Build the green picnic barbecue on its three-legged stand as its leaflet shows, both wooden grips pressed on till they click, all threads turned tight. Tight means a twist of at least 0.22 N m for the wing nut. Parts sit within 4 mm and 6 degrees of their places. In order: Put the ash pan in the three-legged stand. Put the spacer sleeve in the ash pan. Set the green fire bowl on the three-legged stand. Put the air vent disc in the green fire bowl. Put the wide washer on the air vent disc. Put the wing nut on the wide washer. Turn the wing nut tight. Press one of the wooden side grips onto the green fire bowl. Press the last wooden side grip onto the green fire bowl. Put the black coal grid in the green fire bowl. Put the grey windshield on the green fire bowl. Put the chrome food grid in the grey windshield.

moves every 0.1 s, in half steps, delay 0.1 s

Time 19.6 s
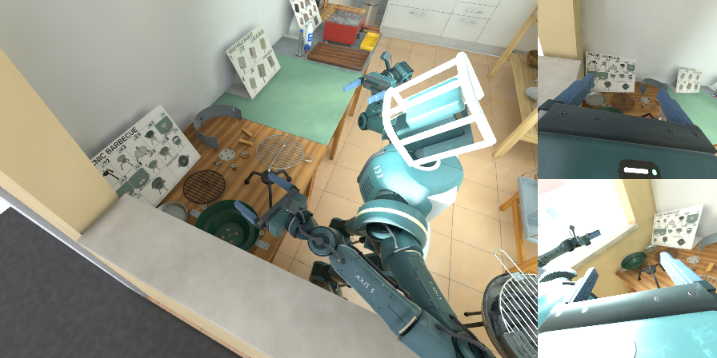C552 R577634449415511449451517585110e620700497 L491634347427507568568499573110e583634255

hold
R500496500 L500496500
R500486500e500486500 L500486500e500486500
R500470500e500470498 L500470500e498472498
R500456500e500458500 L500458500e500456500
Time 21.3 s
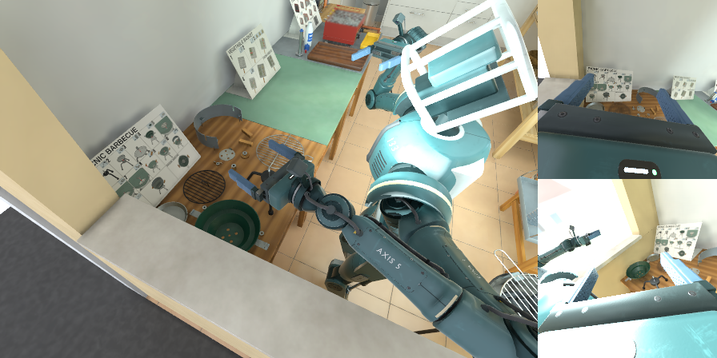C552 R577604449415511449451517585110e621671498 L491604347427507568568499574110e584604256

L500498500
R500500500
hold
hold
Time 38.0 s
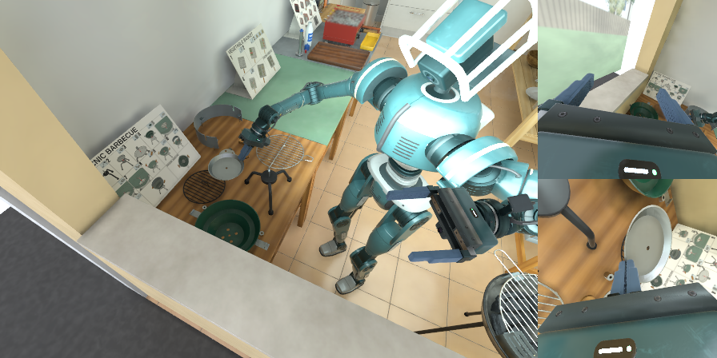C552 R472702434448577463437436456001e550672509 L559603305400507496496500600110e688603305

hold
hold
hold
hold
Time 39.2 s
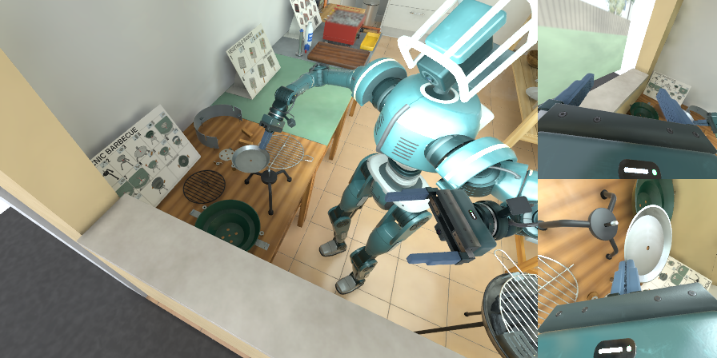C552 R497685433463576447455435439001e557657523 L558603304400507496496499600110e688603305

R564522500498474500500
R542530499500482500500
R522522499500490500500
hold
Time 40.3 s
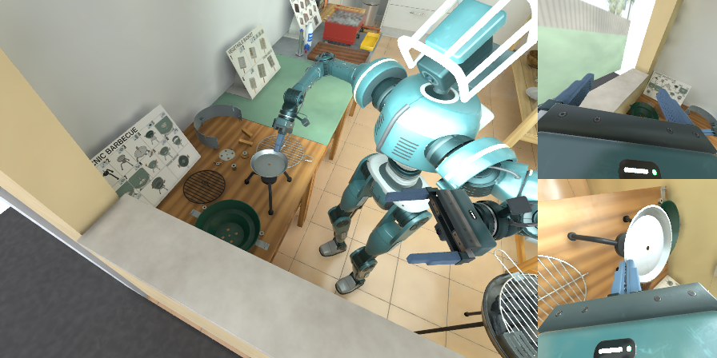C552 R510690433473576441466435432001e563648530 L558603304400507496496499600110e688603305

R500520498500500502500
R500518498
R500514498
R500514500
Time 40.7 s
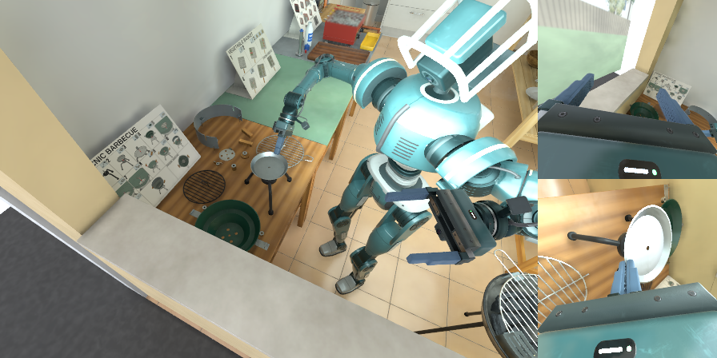C552 R510693433472576441467435432001e564650530 L558603304400507496496499600110e688603305

R500512500
R500512500
hold
hold
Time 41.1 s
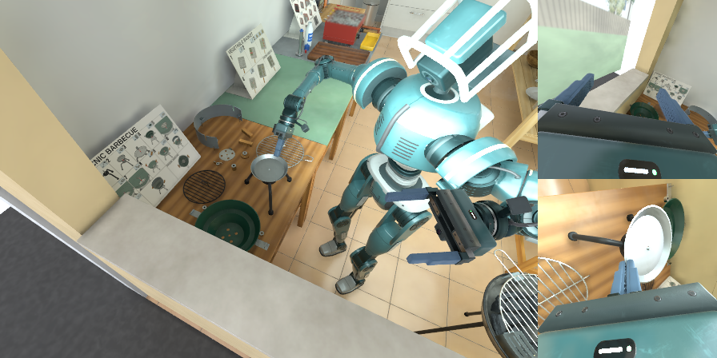C552 R510696433472576441467434432001e564651530 L558603304400507496496499600110e688603305

R500500500
hold
R500502500
R500512500
R500524500
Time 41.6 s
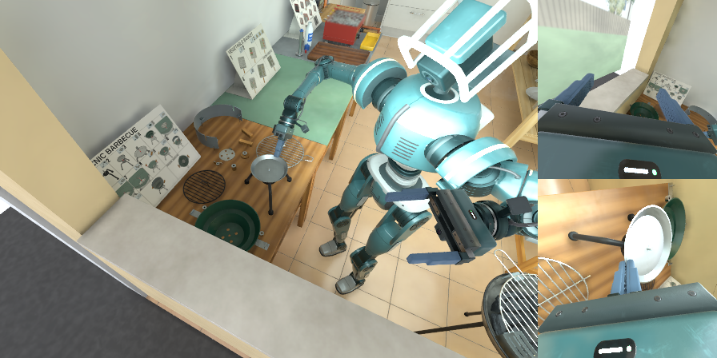C552 R510697433472576441467435432001e564652530 L558603304400507496496499600110e688603305

R500530500
R500530500
R502528500
R502526500500498502500
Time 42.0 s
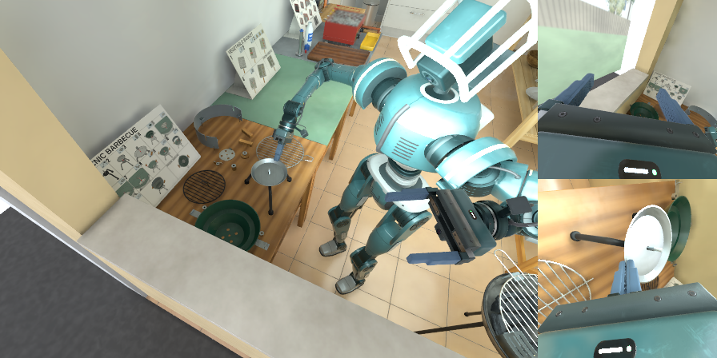C552 R510703433472576441467434432001e565654529 L558603304400507496496499600110e688603305

R502516500
R502506500500500500515
hold
hold
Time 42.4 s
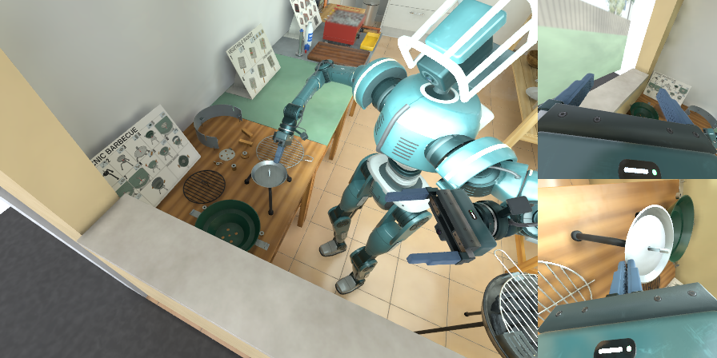C552 R510706433471575441467434432008e565656529 L558603304400507496496499600110e688603305

hold
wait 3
R498500500
hold
R498500500
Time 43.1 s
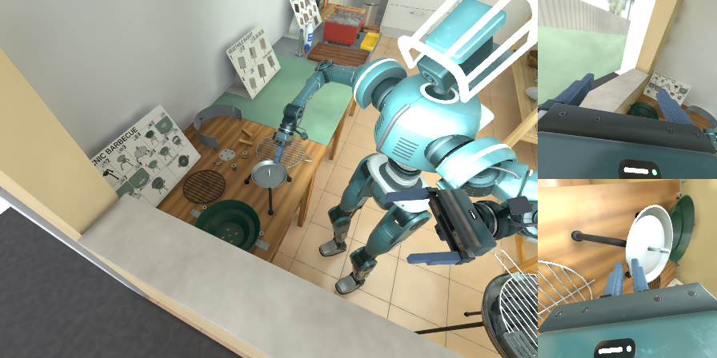C552 R510706433471575441467434432016e565656529 L558603304400507496496499600110e688603305

hold
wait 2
R505480514500502498500
R508464529500504496503
R500466530498514492500
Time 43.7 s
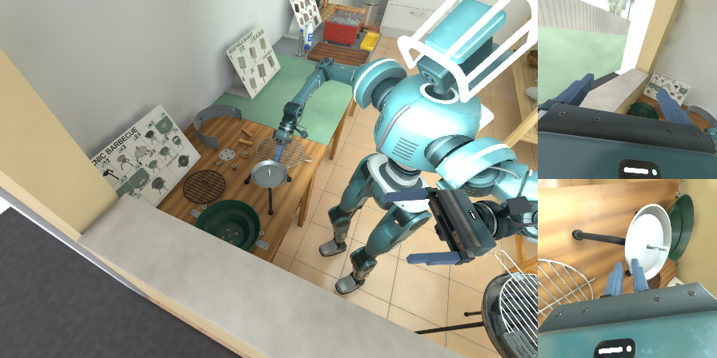C552 R510704435472576441466435432016e565654529 L558603304400507496496499600110e688603305

R487478523497524486500
R475490515495530480500
R469498510495532480504
R469504508495534480500
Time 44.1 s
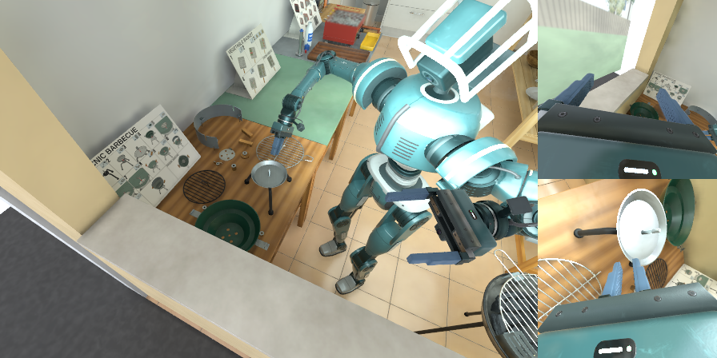C552 R507700439470578445448438441023e565647532 L558603304400507496496499600110e688603305

R471506508497534480503
R471508508497534482500
R471510508495534482500
R471514508495534482500
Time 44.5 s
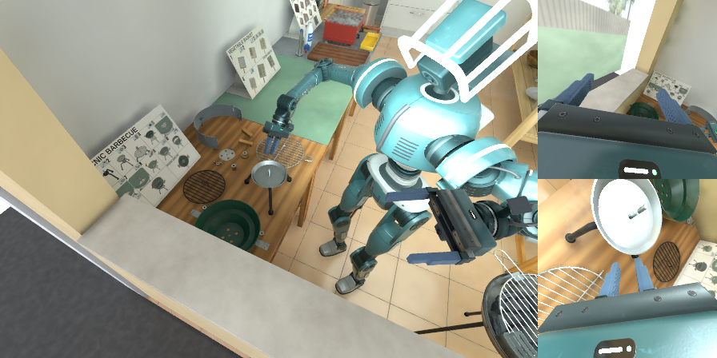C552 R501701441469581450427446459026e563654529 L558603304400507496496499600110e688603305

R471516508495534484505
R474516506495534484500
R473516508495536484500
R473516508495536484500
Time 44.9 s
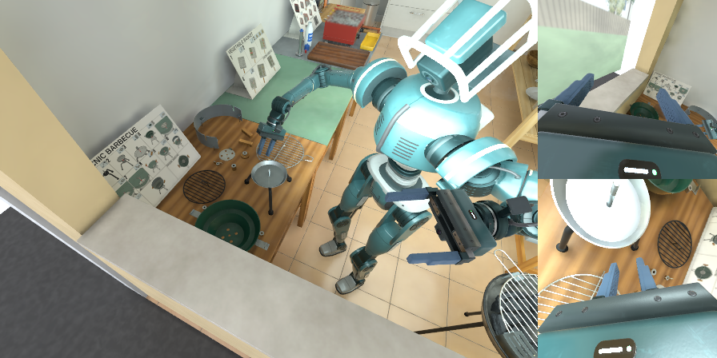C552 R495704443468583455412456481031e561660525 L558603304400507496496499600110e688603305

R471516508495536486505
R471516508495536486500
R473514508495536486500
R474514506495536486500
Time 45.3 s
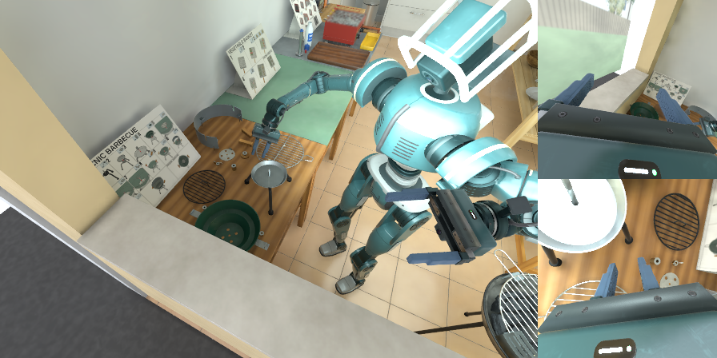C552 R489708444466586461406466507036e559665521 L558603304400507496496499600110e688603305

R474516506495536488504e490528473
R471516508495536488500
R473516508495536488503
R473514508495536490500
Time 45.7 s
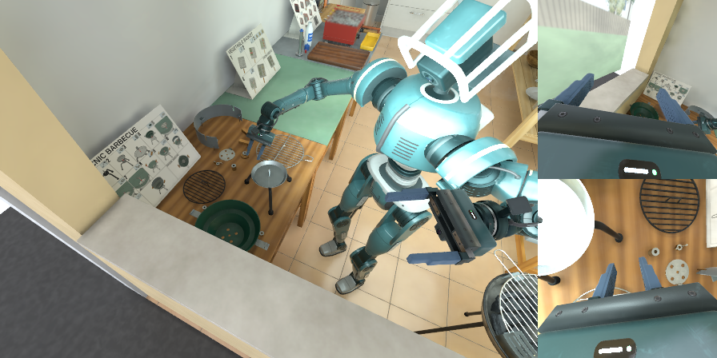C552 R483711446465588467408476533044e557670516 L558603304400507496496499600110e688603305

R473516508495536490500
R471514508494536492500
R471514508494538492500
R473516508494538492500
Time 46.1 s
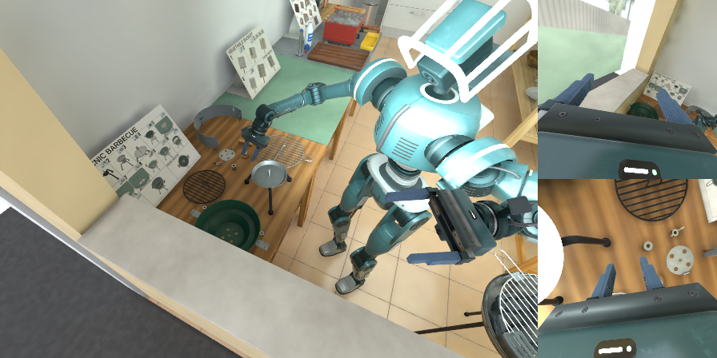C552 R477714448464589473419485557043e554674511 L558603304400507496496499600110e688603305

R473516508494538492500
R473514508494538492500
R474514506494536494500
R474514506494536494500
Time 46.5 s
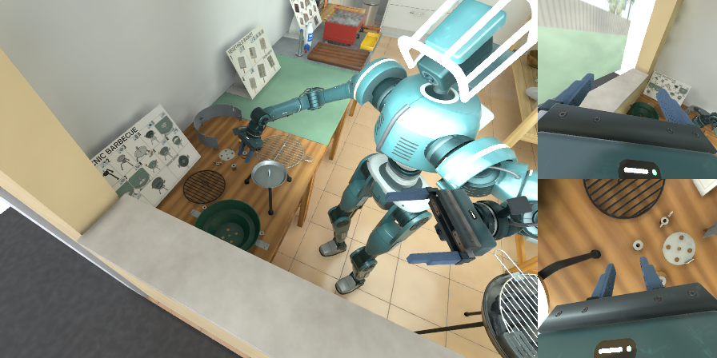C552 R471718449463591479437493578043e552677505 L558603304400507496496499600110e688603305

R473514508494536494500
R475514509494534494500
R480512507494530496500
R490506503
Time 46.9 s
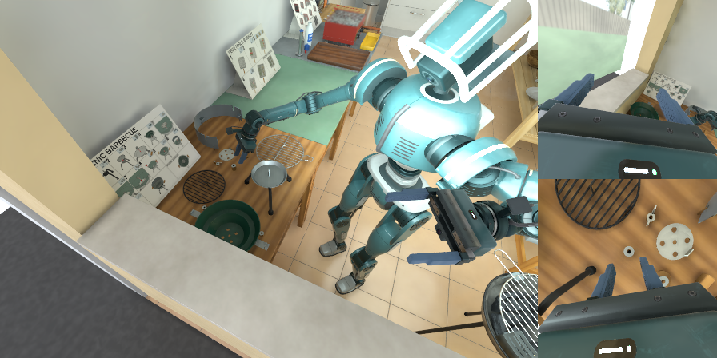C552 R466721451463592484459499591043e549679500 L558603304400507496496499600110e688603305

R496502502500506500500
hold
hold
hold
R490518495
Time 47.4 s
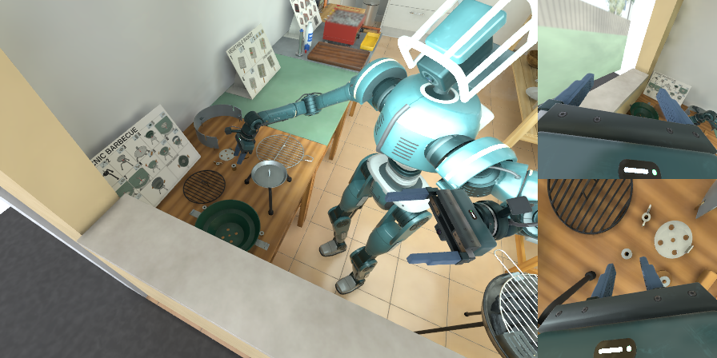C552 R465721451463592486464500593043e548679498 L558603304400507496496499600110e688603305

R482538493
R479550491
R478550493498498502500
R482544493
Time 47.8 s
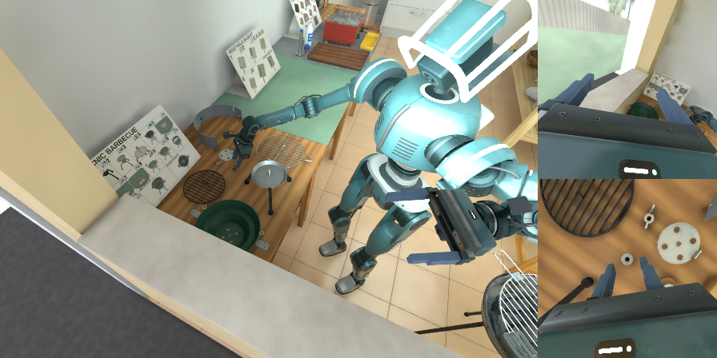C552 R462728450463592486464500593043e547681494 L558603304400507496496499600110e688603305

R486532495500500500500
R492516498
hold
hold
